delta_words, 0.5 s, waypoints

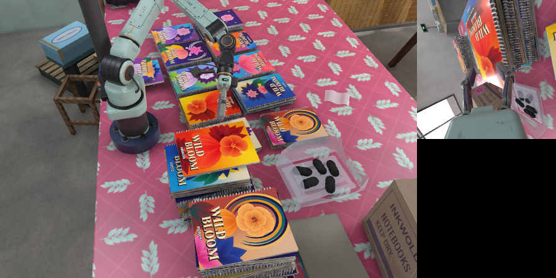R 25 614 612, -11 53 -84, -9 84 54, 45. Camera 847, -1 76 65, 100 2 0

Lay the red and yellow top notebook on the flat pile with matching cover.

R left 4 down 39 away 1 tipaway 0 open 1
